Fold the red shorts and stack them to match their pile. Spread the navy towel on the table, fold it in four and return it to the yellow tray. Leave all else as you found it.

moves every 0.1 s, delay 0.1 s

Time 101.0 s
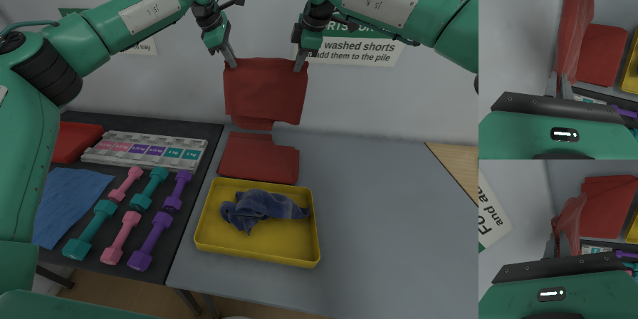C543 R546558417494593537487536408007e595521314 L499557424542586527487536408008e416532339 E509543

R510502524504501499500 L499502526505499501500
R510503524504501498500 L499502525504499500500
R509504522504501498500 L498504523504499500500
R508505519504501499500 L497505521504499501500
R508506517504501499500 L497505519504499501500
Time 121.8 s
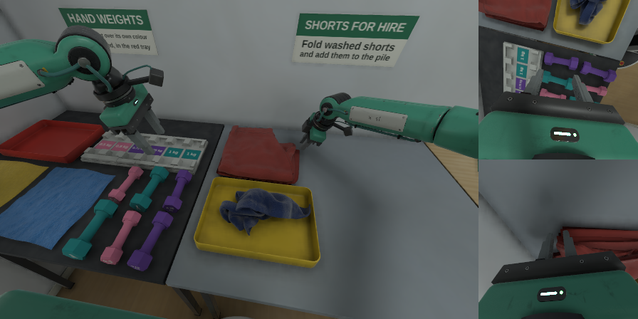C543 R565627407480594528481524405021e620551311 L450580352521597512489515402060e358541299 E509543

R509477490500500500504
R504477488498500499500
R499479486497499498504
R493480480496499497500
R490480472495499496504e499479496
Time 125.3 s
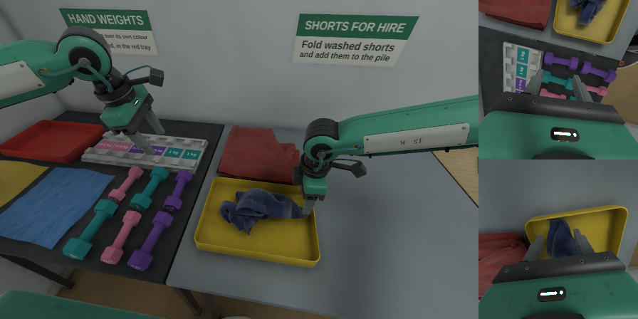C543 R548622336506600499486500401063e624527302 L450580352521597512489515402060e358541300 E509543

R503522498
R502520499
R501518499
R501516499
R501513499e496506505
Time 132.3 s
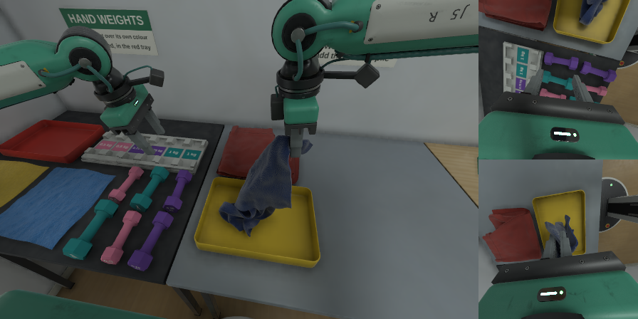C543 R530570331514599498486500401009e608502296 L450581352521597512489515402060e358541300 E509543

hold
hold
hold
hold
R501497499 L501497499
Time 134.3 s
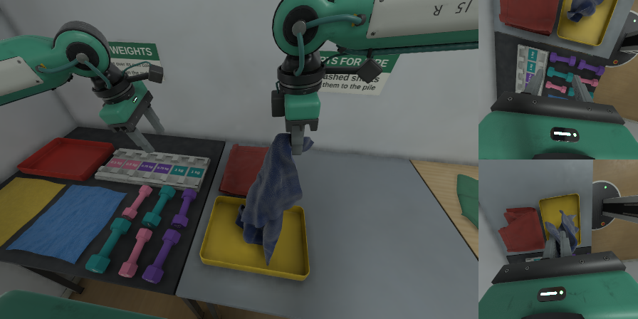C543 R530568331514599498486500401009e608502296 L450579352521597512489515402060e358542300 E509543

R501479499e499481502 L501479498e501480501
R501480499e499481502 L501480498e501480502
R501478499e499480502 L501478499e501479502
R501477498e499479501 L501476499e501478502
R501477498e499480501 L501477498e501478501
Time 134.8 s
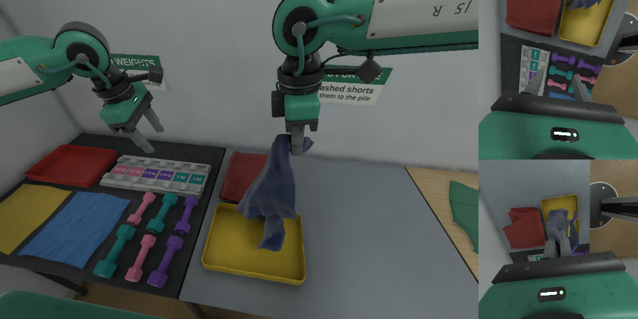C543 R530568331514599498486500401009e608502296 L450579352521597512489515402060e358542300 E509543

R501479498e499481502 L501480498e501480501
R501479499e499481502 L501479499e501479502
R501478499e499480502 L501477499e501479502
R501477499e499479501 L501477499e501478502
R501478498e499479501 L501478498e501478501
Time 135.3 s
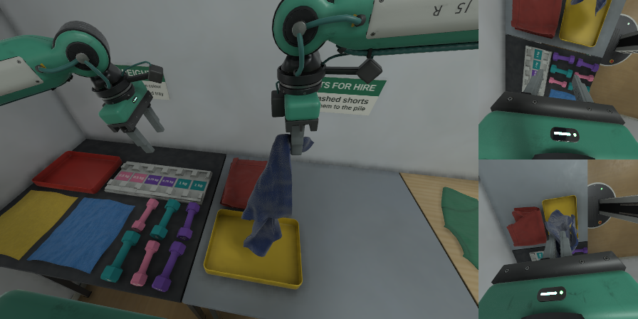C543 R530568331514599498486500401009e608502295 L450579352521597512489515402060e358542300 E509543

R501479498e499480502 L501478498e501479501
R501478498e499480502 L501478498e501479502
R501478499e499480502 L501478499e501478502
R502478499e499480502 L501478499e501478502
R502477498e499479501 L501477499e501478502
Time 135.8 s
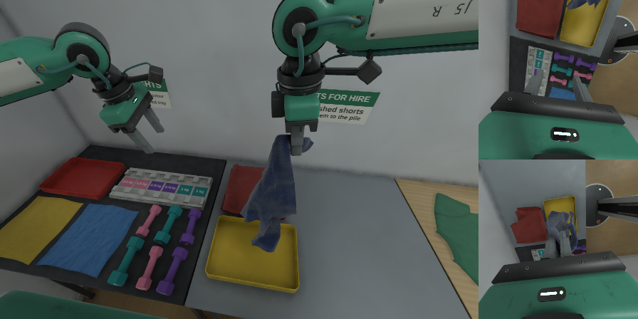C543 R530569331514599498486500401009e608501296 L450579352521597512489515402060e358541300 E509543

R501477498e499479501 L501477498e501478502
R501479498e499480502 L501478498e501479501
R501482498e499482503 L501482498e501480501
R501487499e499486503 L501487498e501484501
R501491499e499491503 L501491499e501490502
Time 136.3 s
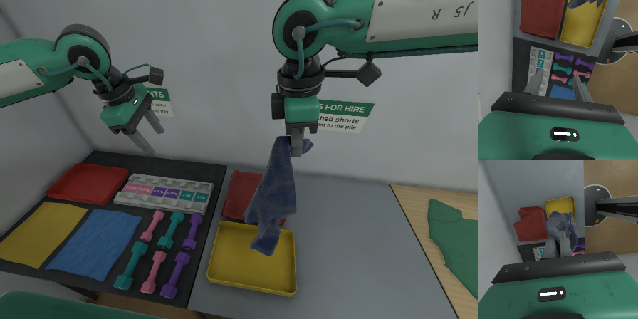C543 R530570331514599498486500401009e608502296 L450580352521597512489515402060e358542300 E509543

Le501496502
hold
hold
hold
hold
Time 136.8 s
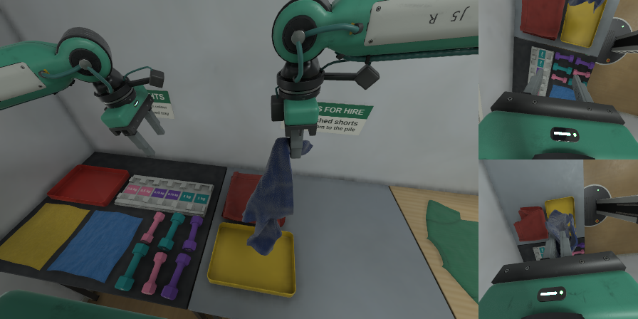C543 R530570331514599498486500401009e608502296 L450581352521597512489515402060e358542299 E509543

hold
hold
hold
hold
hold
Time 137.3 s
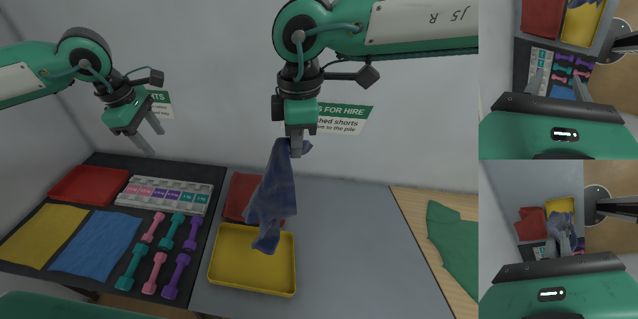C543 R530570331514599498486500401009e608502296 L450581352521597512489515402060e358542300 E509543

hold
hold
hold
hold
hold
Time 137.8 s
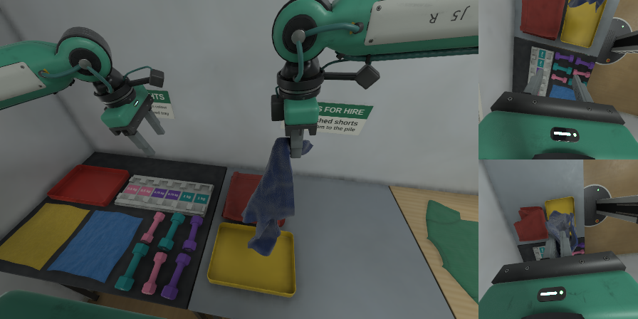C543 R530570331514599498486500401009e608502296 L450581352521597512489515402060e358542300 E509543

hold
hold
hold
hold
hold
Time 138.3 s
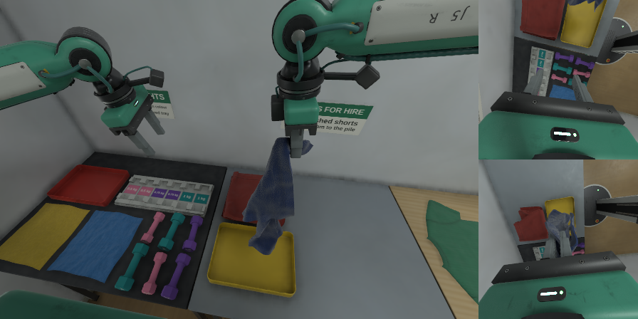C543 R530570331514599498486500401009e608502296 L450581352521597512489515402060e358542300 E509543

hold
hold
hold
hold
hold
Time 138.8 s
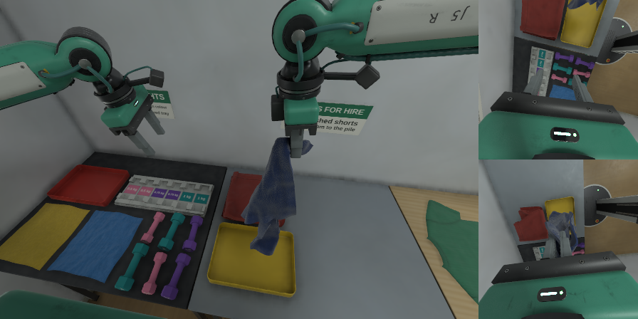C543 R530570331514599498486500401009e608502296 L450581352521597512489515402060e358542300 E509543

hold
B500498500
B498492500
B496483501
B494472501
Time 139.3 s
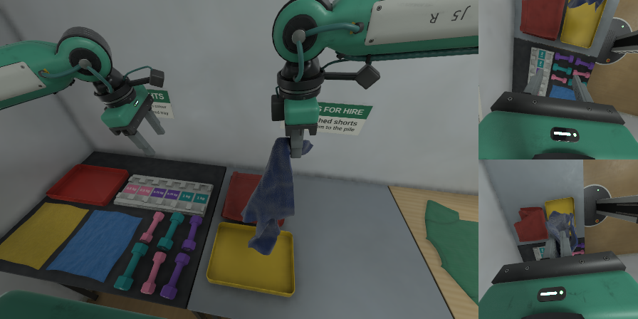C543 R531570331515599498486500401009e609502295 L450581352522597512489515402060e359542299 E509543

B492463501
B490454501
B489447501
B488441501
L500499499 B487438501
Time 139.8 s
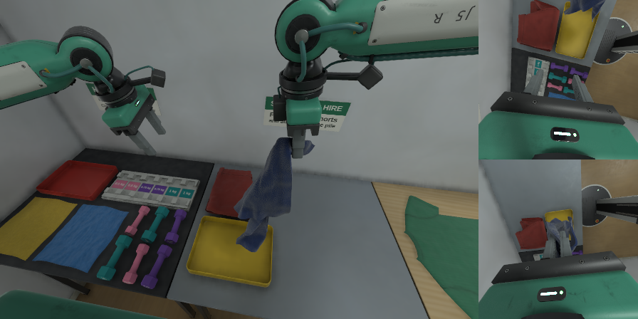C543 R531570331514599498486500401009e607502296 L451581352521597512489515402060e356541301 E509543

B486435501
B485432501
B485432501
B486433501
B487436501
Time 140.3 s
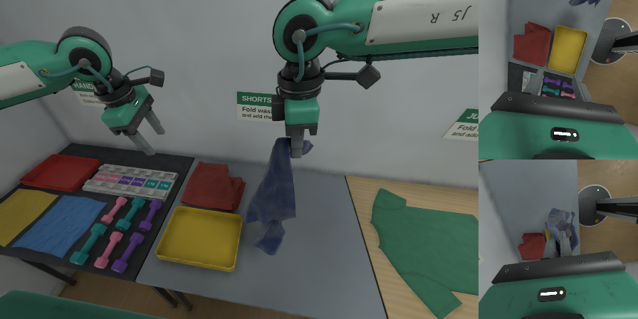C543 R530570331514599498486500401009e609502296 L450581352521597512489515402060e358541300 E509543

B488441502
B489447501
B490454501
B491462501
B493471501
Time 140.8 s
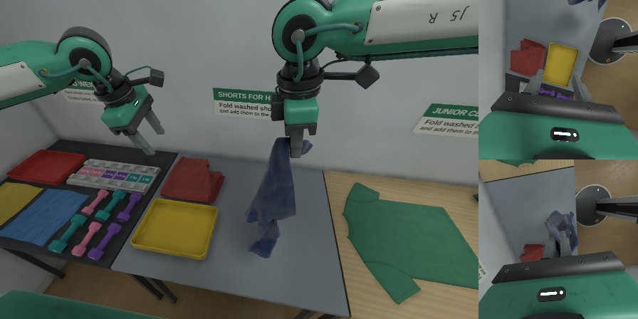C543 R530570331514599498486500401009e605502297 L450581352521597512489515402060e355542301 E509543

B496480500
B498491500
hold
hold
hold
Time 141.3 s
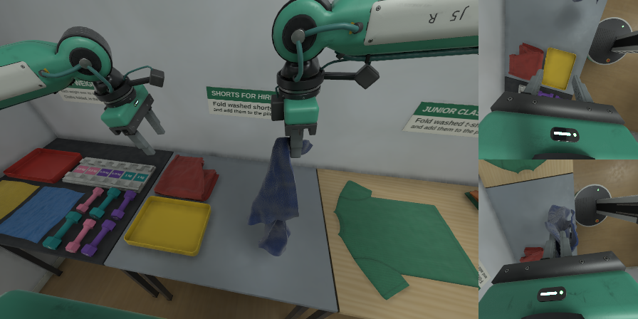C543 R530570331514599498486500401009e608502296 L450581352521597512489515402060e358542300 E509543

hold
hold
hold
hold
hold
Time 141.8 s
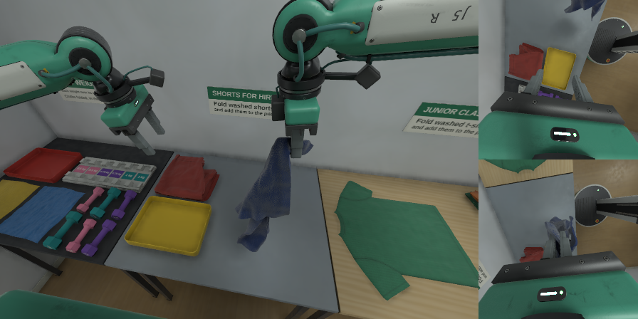C543 R530570331514599498486500401009e608502296 L450581352521597512489515402060e358542300 E509543

hold
hold
hold
hold
hold
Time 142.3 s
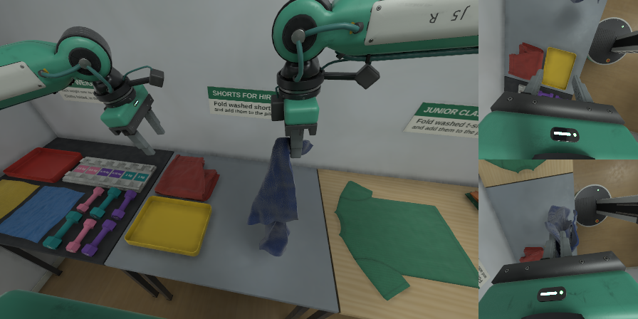C543 R530570331514599498486500401009e608502296 L450581352521597512489515402060e358542300 E509543

hold
hold
hold
hold
hold
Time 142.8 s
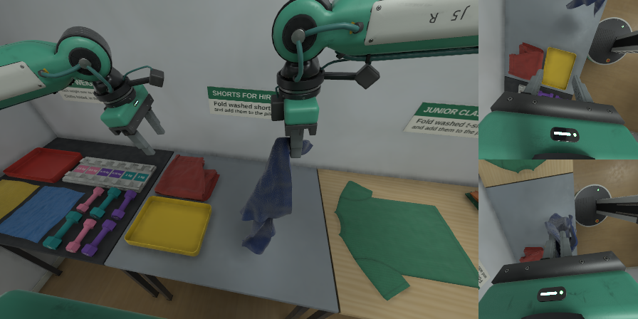C543 R530570331514599498486500401009e608502296 L450581352521597512489515402060e358542300 E509543

hold
hold
hold
hold
hold
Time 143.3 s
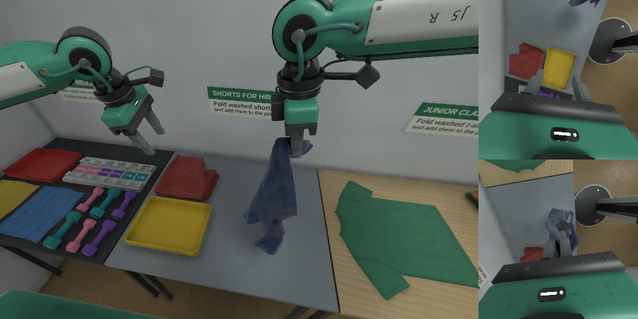C543 R530570331514599498486500401009e608502296 L450581352521597512489515402060e358542300 E509543

hold
hold
hold
hold
hold
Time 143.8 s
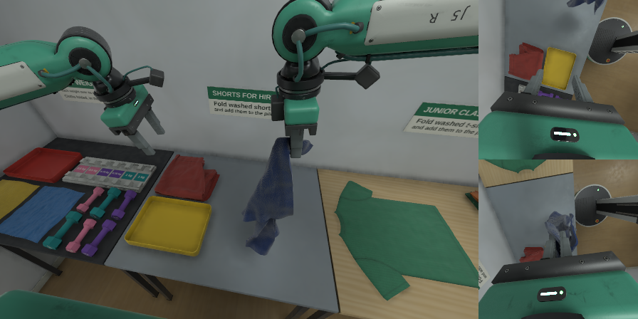C543 R530570331514599498486500401009e608502296 L450581352521597512489515402060e358542300 E509543

hold
hold
hold
hold
hold
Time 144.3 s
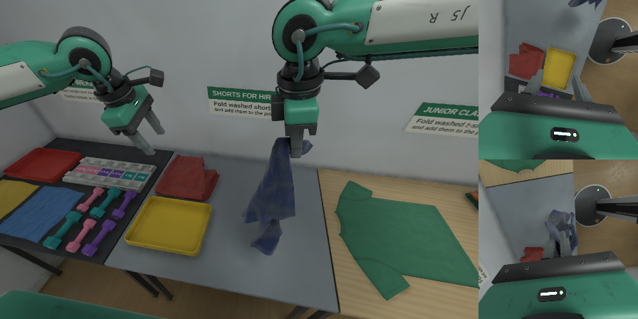C543 R530570331514599498486500401009e608502296 L450581352521597512489515402060e358542300 E509543

hold
hold
hold
hold
hold
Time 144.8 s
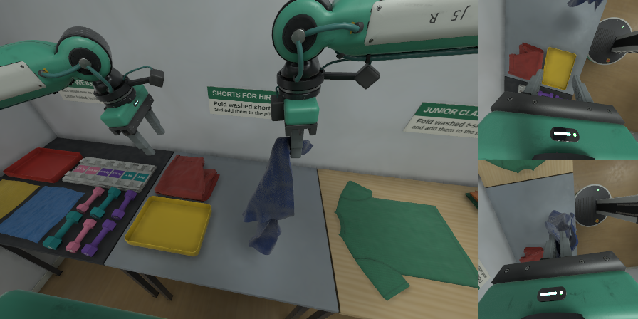C543 R530570331514599498486500401009e608502296 L450581352521597512489515402060e358542300 E509543

hold
hold
hold
hold
hold
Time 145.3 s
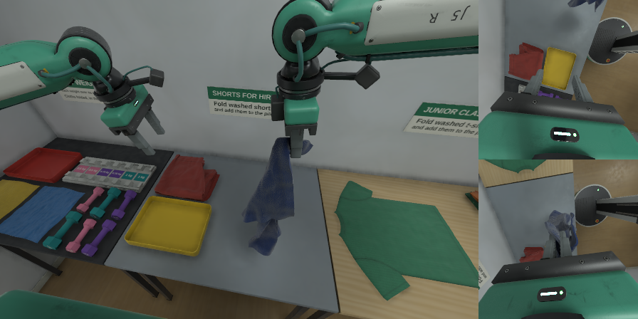C543 R530570331514599498486500401009e608502296 L450581352521597512489515402060e358542300 E509543

hold
hold
hold
hold
hold
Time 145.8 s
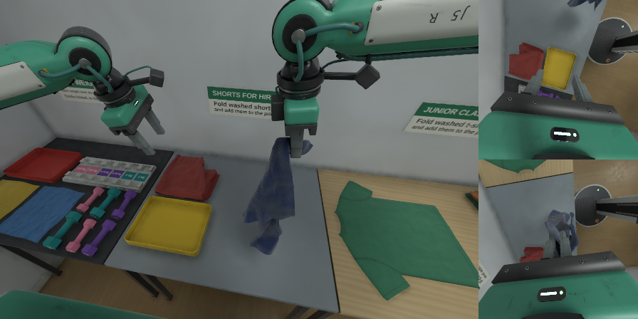C543 R530570331514599498486500401009e608502296 L450581352521597512489515402060e358542300 E509543

hold
hold
hold
hold
hold
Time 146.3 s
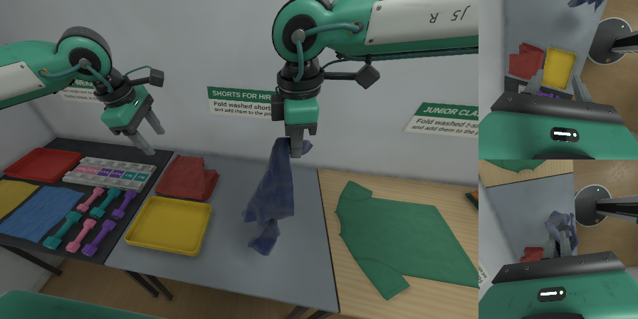C543 R530570331514599498486500401009e608502296 L450581352521597512489515402060e358542300 E509543

hold
hold
R502499501501503500500
R502499505501505501500
R503498507501507501500
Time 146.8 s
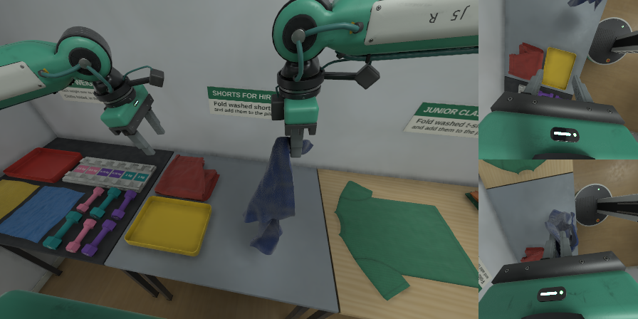C543 R530570332514599498484501401009e608502296 L450581352521597512489515402060e358542300 E509543

R503498508501508501500
R503498508502509501500
R503498509502509502500
R504498510502510502500
R504498511502511501500
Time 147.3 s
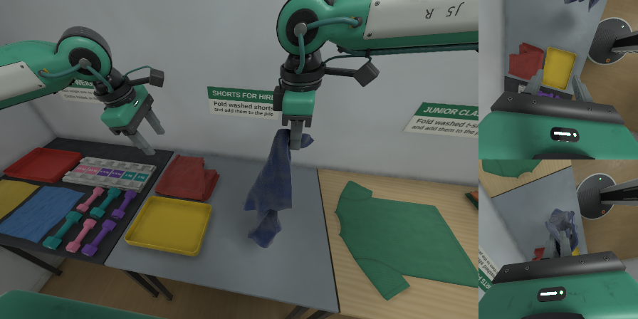C543 R531570337512599499469502405009e609502296 L450581352521597512489515402060e358542300 E509543

R504498513502512501500
R503497514502512502500
R503498514503513502500
R504498514503513502500e497498500
R505497514503514502500
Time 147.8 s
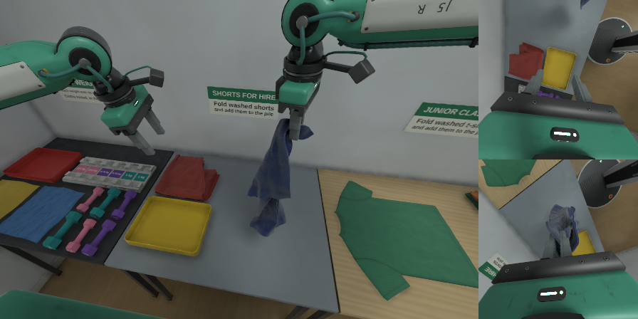C543 R533569344509600500450504413009e608502296 L450581352521597512489515402060e358542300 E509543

R504497515503514502500
R504497516503514502500
R505497517502515502500
R505497517503515502500
R505498517503515502500
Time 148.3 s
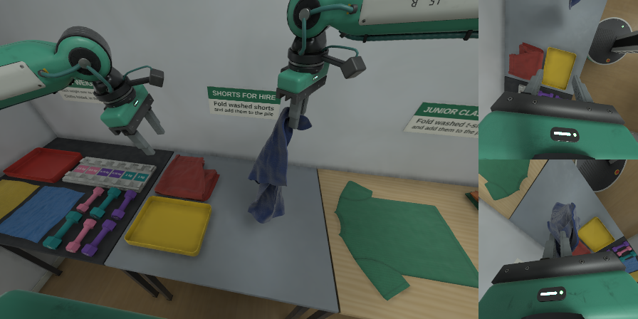C543 R535568354506600502427506432009e607501297 L450581352521597512489515402060e358542300 E509543

R505497517503515502500
R505497517503516502500
R504498516503515502500
R504498516503515502500e493499504
R505497517503515502500e492499504
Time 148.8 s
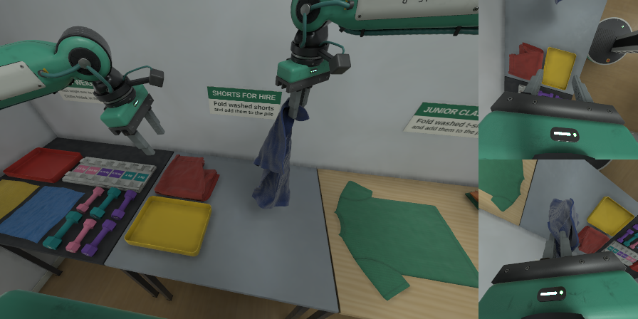C543 R537567364504600506411506455009e605502298 L450581352521597512489515402060e358542299 E509543

R505497516503514502500e493500504
R505497515502514502500
R505497515502514502500
R504498514503513502500
R504498513503512502500
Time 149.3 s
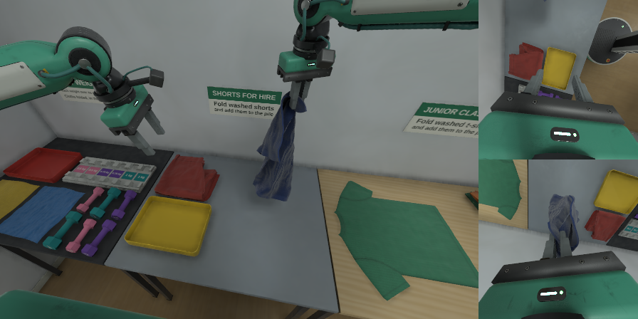C543 R539566373502600509403504478009e602501299 L450581352521597512489515402060e358542299 E509543

R504497513502512502500
R504497512502511501500
R504498511502510501500
R504498510502510501500
R504498509502509501500
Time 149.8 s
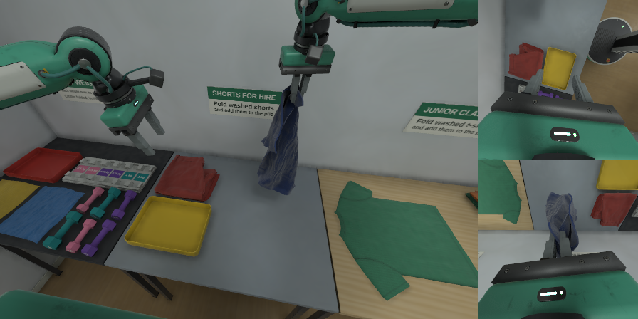C543 R540566381502599513400502501009e599502301 L450581352521597512489515402060e358542299 E509543

R503498508502508501500
R503498507502507501500
R503498506501506501500
hold
hold
